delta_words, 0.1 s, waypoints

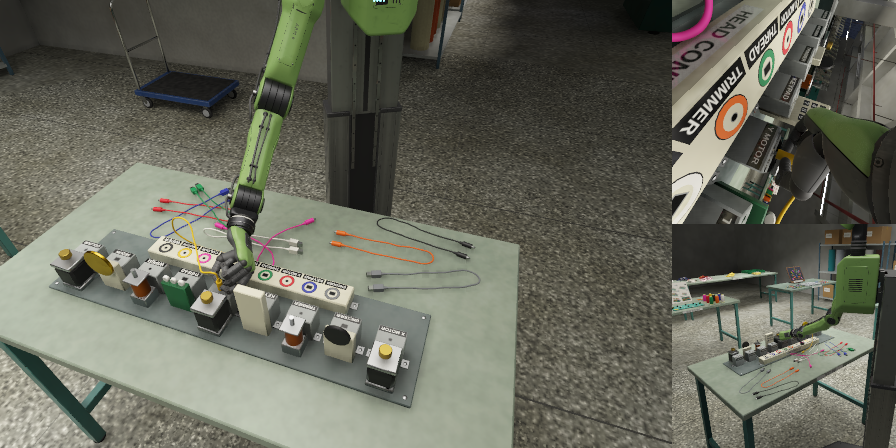R -273 707 597, -66 36 -66, 72 5 -69, 1, tips 16 36 106, 18 58 109, 6 45 63, -10 44 56. Base. Camera 796, -1 66 75, 100 1 0

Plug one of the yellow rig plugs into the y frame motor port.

R left 2 down 18 away 7 tipaway 1 close 1t505521487i505478485m500499501r500500500 B500500500
